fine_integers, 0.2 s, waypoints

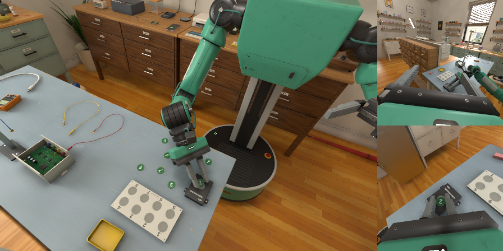R 623 -61 33, 39 64 -66, 86 -51 0, 24. L 526 188 304, 71 -70 -7, -71 -70 -9, 110. Camera 871 4 537, -62 -30 -73, -48 88 5
62312,-6114,3337,-22133,-12540,-10025,2413,52597,18795,30362,18253,-8535,17658,11000

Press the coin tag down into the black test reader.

62511,-5776,2989,-22132,-12535,-10038,2177,52583,18795,30368,18247,-8547,17668,11000
